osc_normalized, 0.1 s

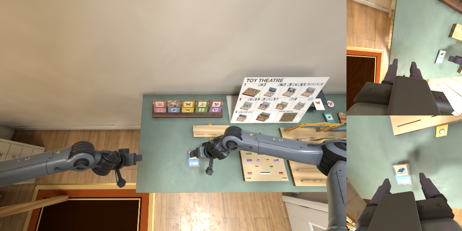R 310 -139 68, -1 24 -97, 2 -97 -24, 80. L 290 181 136, 17 -30 -94, 0 -95 31, 36. Base. Head 0 69. Camera 216 0 891, 36 0 -93, 0 -100 0

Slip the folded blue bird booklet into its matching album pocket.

[0.016, 0.043, -0.020, -0.110, -0.001, -0.001, -0.70, 0.000, 0.000, 0.000, 0.000, 0.000, 0.000, 0.24, 0.000, 0.000, 0.000, 0.000, 0.000]
